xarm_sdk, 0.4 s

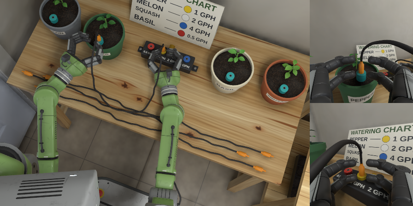R 692 15 873, 88 47 -1, 47 -88 -1, 19, tips 19 -17 131, 18 18 130, -18 18 130, -18 -18 131. L 601 238 976, 96 -28 5, -27 -96 -2, 26, tips 18 21 131, 18 -21 131, -18 -20 130, -18 21 130. Base. Camera 102 -175 2226, 27 10 -96, 36 -93 0
right.set_servo_cartesian([692.2, 15.3, 873.1, -149.2, -89.0, -2.9])
right.set_gripper_position(127)
right.move_thumb(18.7, -17.3, 130.8)
right.move_index(18.4, 17.5, 130.3)
right.move_middle(-18.4, 17.7, 130.3)
right.move_ring(-18.4, -17.6, 130.7)
left.set_servo_cartesian([600.8, 238.4, 976.5, -19.4, -86.7, -176.6])
left.set_gripper_position(172)
left.move_thumb(18.4, 20.7, 130.8)
left.move_index(18.4, -20.9, 130.7)
left.move_middle(-18.4, -20.5, 130.5)
left.move_ring(-18.4, 20.5, 130.5)
base.move(0.0, 0.0, 0.0)

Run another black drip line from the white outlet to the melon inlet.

right.set_servo_cartesian([691.1, 15.0, 874.3, -148.0, -89.1, -4.2])
right.move_thumb(18.7, -17.2, 130.8)
right.move_index(18.4, 17.4, 130.4)
right.move_middle(-18.4, 18.3, 130.2)
right.move_ring(-18.4, -17.8, 130.2)
left.set_servo_cartesian([598.6, 238.7, 976.8, -19.6, -86.7, -176.4])
left.set_gripper_position(171)
left.move_thumb(18.4, 19.9, 130.6)
left.move_index(18.4, -20.7, 130.8)
left.move_middle(-18.4, -20.6, 130.2)
left.move_ring(-18.4, 20.6, 130.2)
base.move(-0.1, -0.1, 0.0)
